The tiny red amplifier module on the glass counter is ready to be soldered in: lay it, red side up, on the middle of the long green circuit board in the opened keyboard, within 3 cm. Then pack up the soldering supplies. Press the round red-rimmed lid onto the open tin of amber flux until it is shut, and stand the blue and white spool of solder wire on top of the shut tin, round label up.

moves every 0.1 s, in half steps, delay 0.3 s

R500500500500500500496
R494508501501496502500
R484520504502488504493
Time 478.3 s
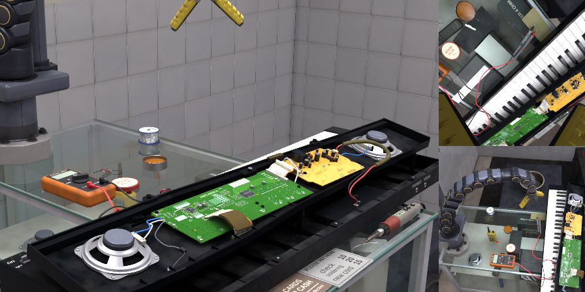C518 R496560616510599509600490500088e449496628

R472534507504480503500
R461544511505474504491
R455552512505468506500
R450558512506466508491
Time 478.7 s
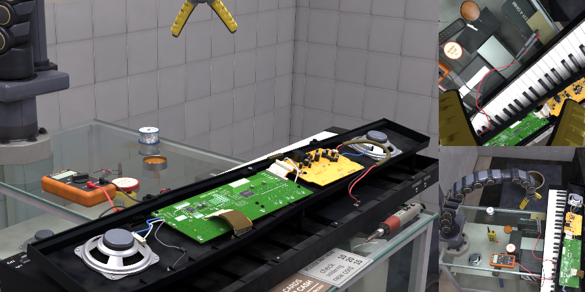C518 R493564616507599511599492508079e448497628

R450558512506464508500
R448558513506464508490
R448558513506464508500
R448560513506464508493
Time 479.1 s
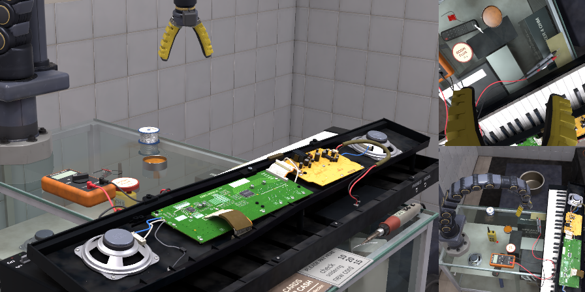C518 R483576619498599516595496532064e446501625

R452556511506464508500
R456552511505464509497
R463544508502466508500
R468538507502464508497
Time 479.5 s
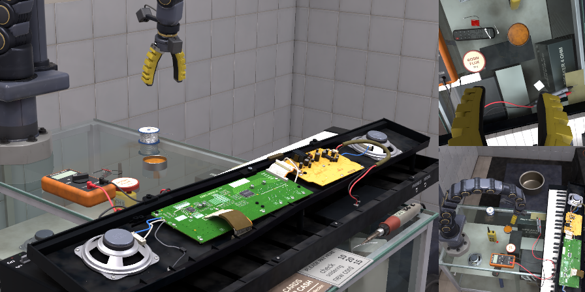C518 R473588621489598519585499553051e445505623

R472534507503464510500
R477532507503464510500
R479530506502464508500
R478530505500464509497
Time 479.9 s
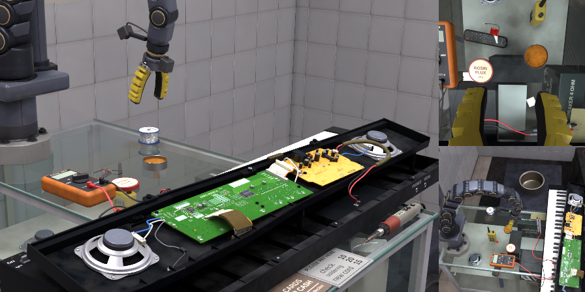C518 R465598623477596516565503576048e448511623

R478530505500464509500
R479528506502464508497
R479528506502464508500
R478528505501464511500
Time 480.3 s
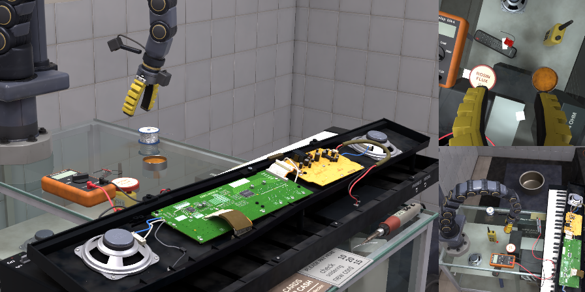C518 R460605624467594509541506591047e452516626

R478528505501464511500
R479528506500464509497
R480528506502464508500
R478528505502464508497
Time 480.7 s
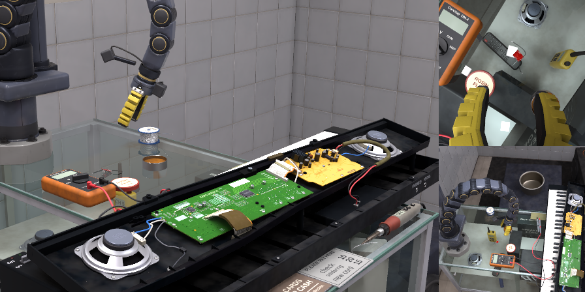C518 R456610625460592501518507598046e455520629

R476528506500464509500
R478528505500464509500
R480528506502466508500
R478528505503464510497
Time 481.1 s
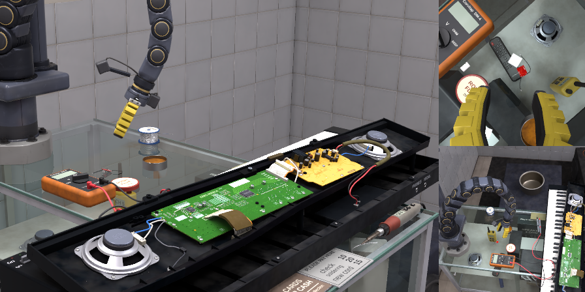C518 R450617627455588488487507599043e460526636

R476530506501464511500
R476530506500464509497
R478528505501468506500
R482524505503472505500
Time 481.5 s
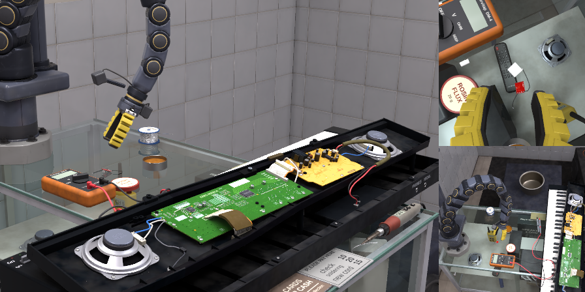C518 R446624628453585477461504592042e463533644

R486518503501480506500
R490512503500486504500
R495506503
R498502501
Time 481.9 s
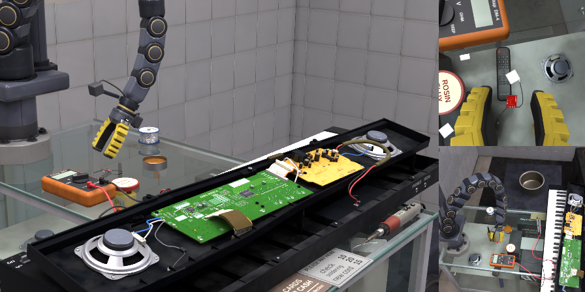C518 R441629629455583468442500582041e465539651

R500500500500500500500
hold
R500500500500500500494
R502508499
R504520498500500500493
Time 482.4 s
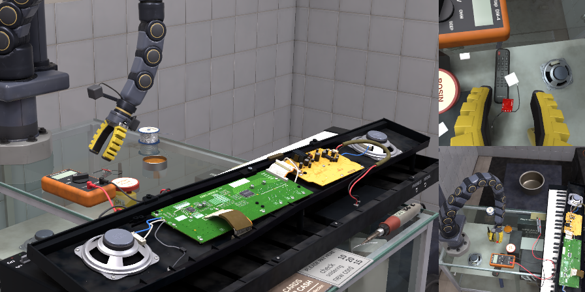C518 R441630629455583466440500580041e465540653

R503528501
R503530501
R500524500
R499516498
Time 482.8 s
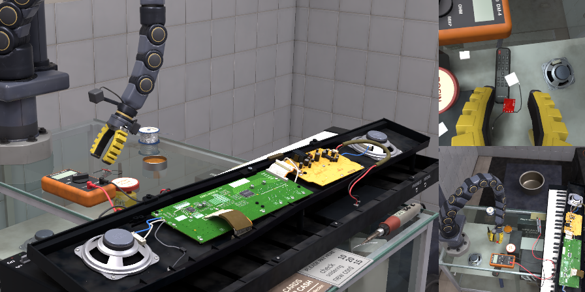C518 R441633629455583466440500580036e466544653

hold
R500502500
hold
hold
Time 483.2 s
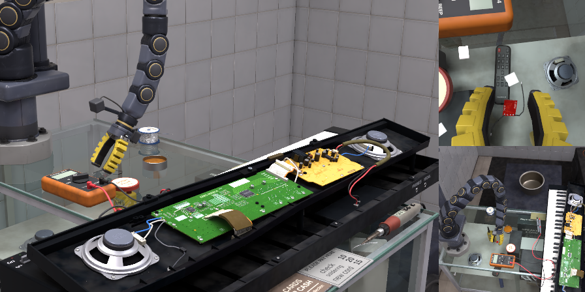C518 R441637629455583466440500580036e468548653

hold
R503502501
R503504501
R501506502
R500506500
R500506500
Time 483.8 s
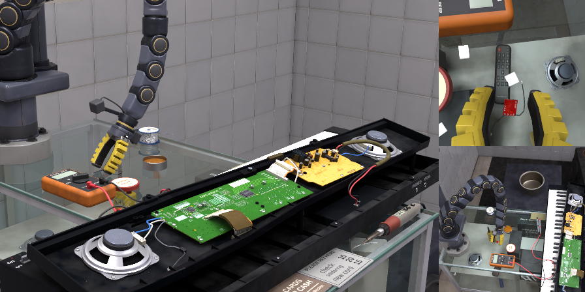C518 R442638629455583466440500580036e468548653

R500504500
R500500500
hold
hold
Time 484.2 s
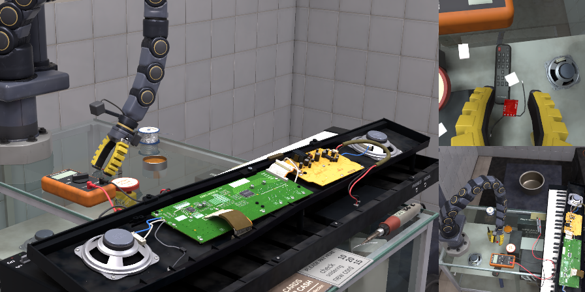C518 R442639629455583466440500580036e468549653

hold
hold
hold
R500500500500500500473
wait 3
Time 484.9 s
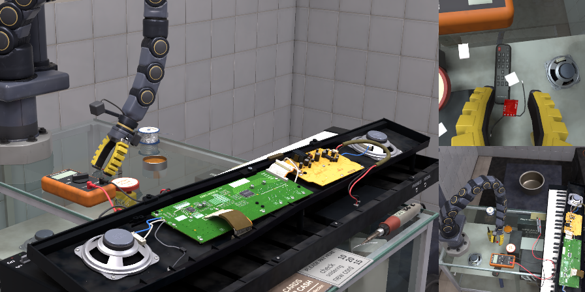C518 R442639629455583466440500580036e468549653

hold
hold
R500488500
R502474499
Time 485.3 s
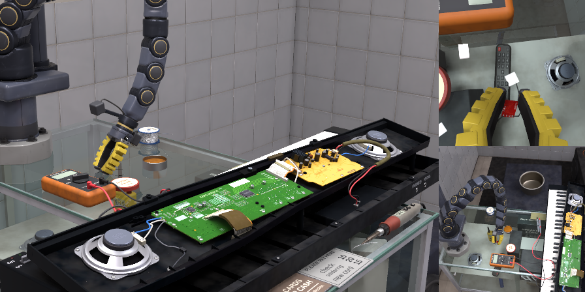C518 R442639629455583466440500580013e468549653

R509456491500496500500
R516446478498490501500
R533452454497480504500
R553462432497472504500
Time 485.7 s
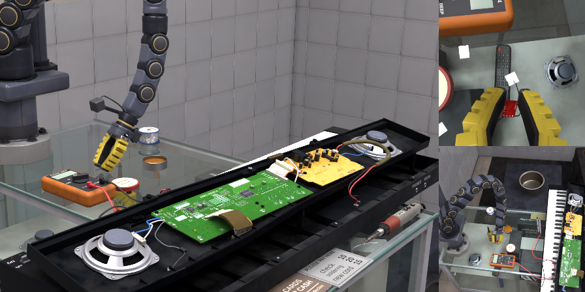C518 R442635629456583466439500579012e466543652

R550476436496474505500
R526490467496486502500
hold
hold
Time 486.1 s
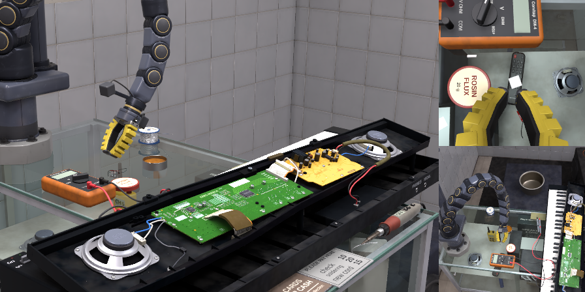C518 R451625618460581458428500569009e466536647

R496502509496494502507
R491502518493486504520
R487504527489480505500
R484506531488476506506
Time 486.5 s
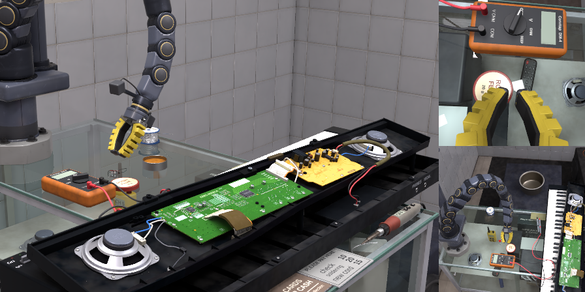C518 R452624616461581455425501566009e466537649

R485508528486472507500
R486512525484470508500
R487514523482468509500
R489512519484470508500
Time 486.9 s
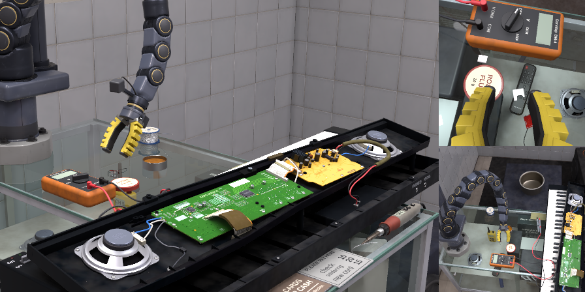C518 R449625621466575443415502553037e465542666

R493510517487474509500
R496510513488478508503
R496508509493484504500
R496504506496490502500
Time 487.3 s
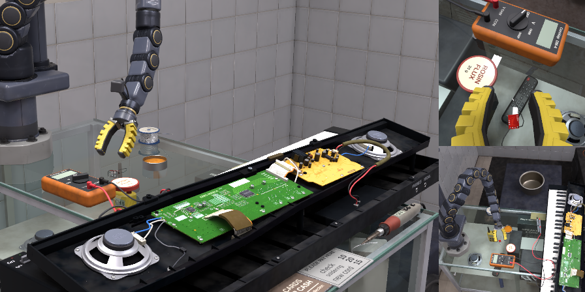C518 R446628626477565428405502532037e460553685

hold
R500500500498498501500
R499500498498500501497
hold
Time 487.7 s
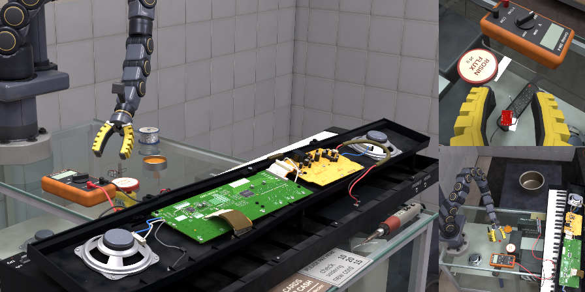C518 R446630628483561422402500522042e456557691

hold
hold
hold
R502514504500500500495
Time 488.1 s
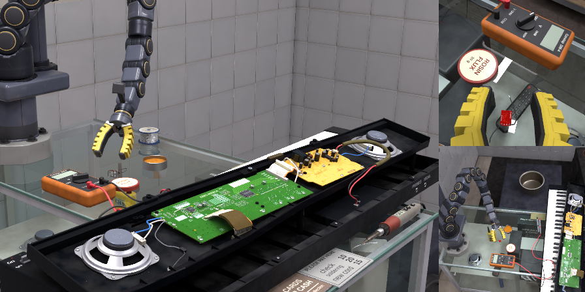C518 R446630628483560422402500521041e456557691

R504528507500500500493
R504534507
R505532504
R504524503
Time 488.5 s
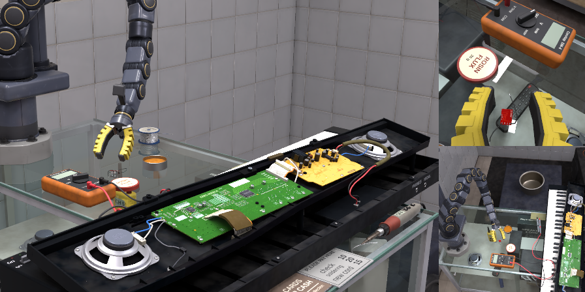C518 R446633629483560422402500522036e457560691

R500514500
hold
hold
R500500500
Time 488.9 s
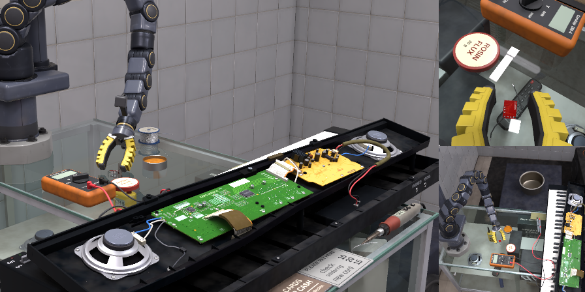C518 R447638629483560422402500522036e458565691

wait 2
R500502500
R500504500
R500506500
R500506500
R500506500
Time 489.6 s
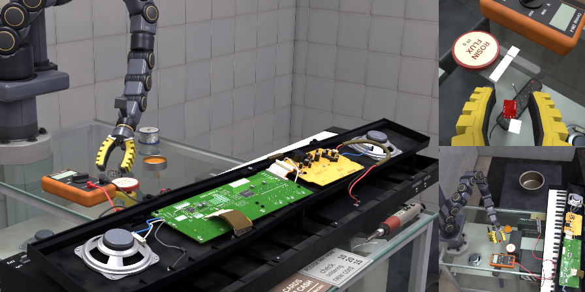C518 R446638629483560422402500521036e458565691

R500500500
hold
hold
hold
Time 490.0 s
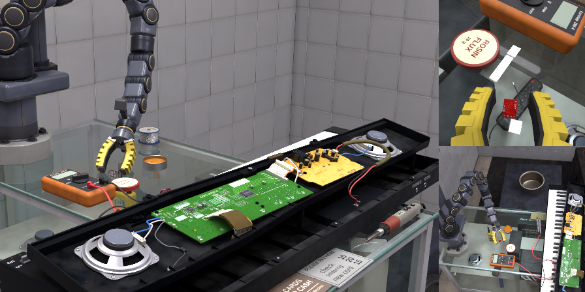C518 R446639629483560422402500521036e458566691

hold
hold
R500500500500500500473
hold
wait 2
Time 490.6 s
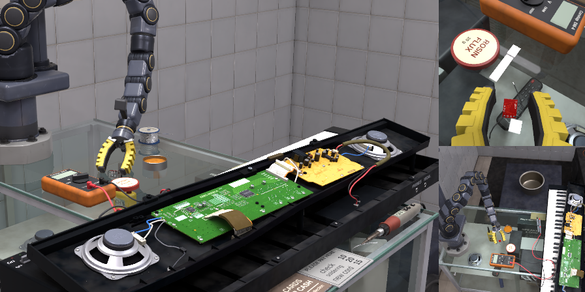C518 R446639629483560422402500521036e458566691

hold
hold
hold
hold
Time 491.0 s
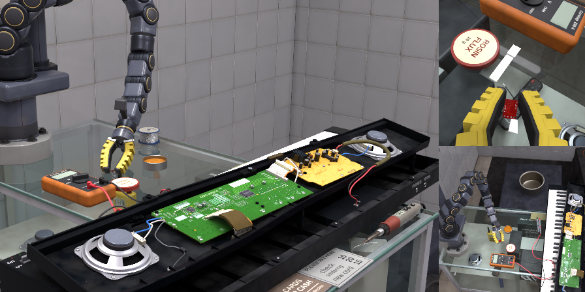C518 R446639630483560422402500521013e458566691

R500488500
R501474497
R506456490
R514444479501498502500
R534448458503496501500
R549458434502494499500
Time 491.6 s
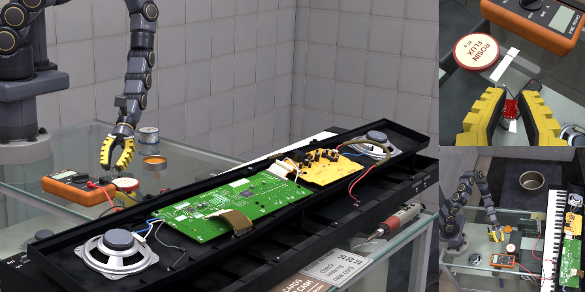C518 R447636629483560422402500522013e458563691

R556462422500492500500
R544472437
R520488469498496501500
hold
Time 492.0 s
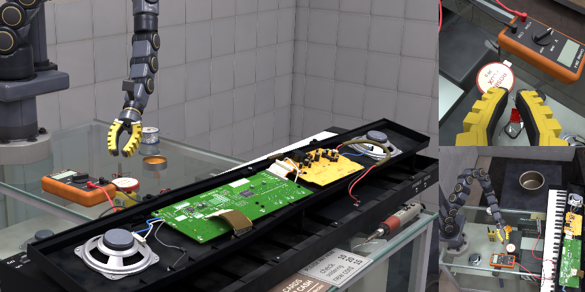C518 R453626620485561422402500519009e460552682

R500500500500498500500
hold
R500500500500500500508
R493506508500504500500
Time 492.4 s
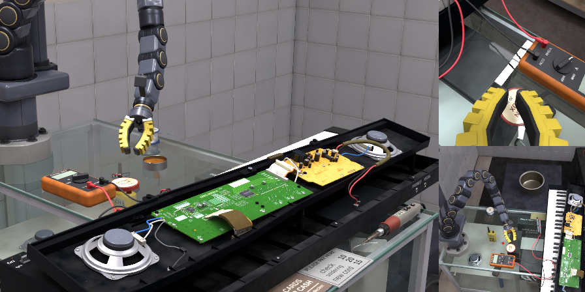C518 R459622612487560421401499516009e462549674

R483512515500506500521
R475520526497510499500
R465526533497514499504
R465526536500514500500
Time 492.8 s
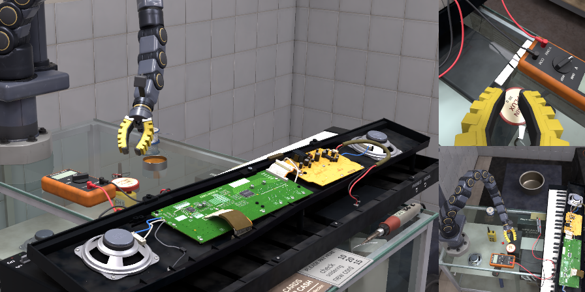C518 R459622613486561422401499517019e462549674

R469524532500514500500
R476518524500512500500
R483512515
R491506509500504500500
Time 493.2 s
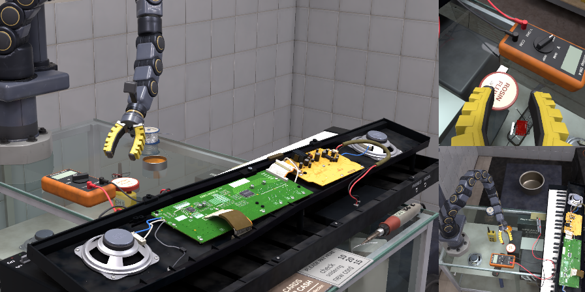C518 R451628620479560423404500526037e462555680

hold
R500500500500500500500
hold
R500502500500500500496
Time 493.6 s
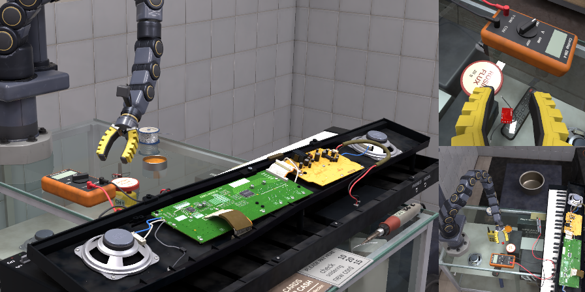C518 R448630623475560424405500531037e462556681

R503512501
R504522503
R505530504
R504532503500500500497
R503524501
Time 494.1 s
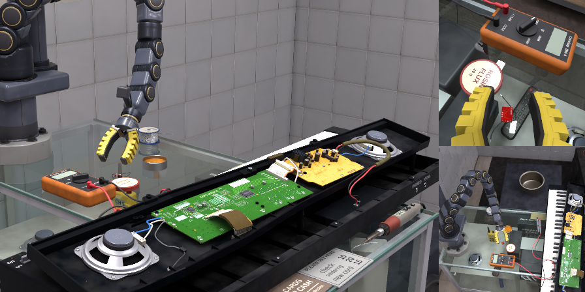C518 R448632623475559424405500531037e463558681

R500514500
hold
R500502500
hold
